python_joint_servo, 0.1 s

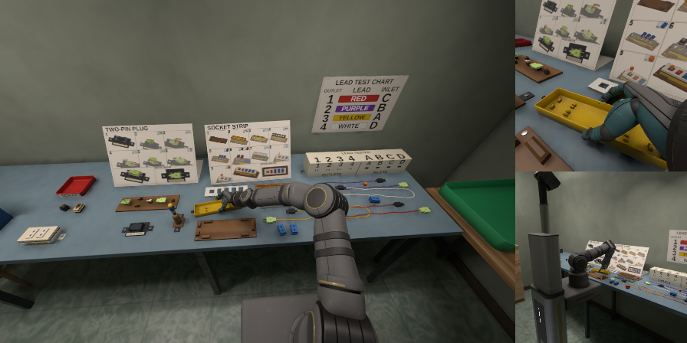R joints 15 70 47 86 7 -2 -12, 568 294 20, -11 63 -76, 98 18 0, 52, tips 13 6 105, 18 71 105, 3 71 105. Torso joints 526. Base. Camera 23 153 724, 73 -5 -68, -7 -100 0
arm.servo_j([0.257, 1.222, 0.817, 1.506, 0.127, -0.039, -0.212])
arm.gripper.move(0.052)
arm.move_thumb(0.013, 0.006, 0.105)
arm.move_index(0.018, 0.071, 0.105)
arm.move_middle(0.003, 0.071, 0.105)
torso.move(0.526)
base.move(0.000, 0.000, 0.000)

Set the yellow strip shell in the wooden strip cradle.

arm.servo_j([0.259, 1.202, 0.817, 1.518, 0.134, -0.036, -0.206])
arm.gripper.move(0.037)
arm.move_thumb(0.015, 0.034, 0.100)
arm.move_index(0.017, 0.052, 0.103)
arm.move_middle(0.003, 0.060, 0.103)
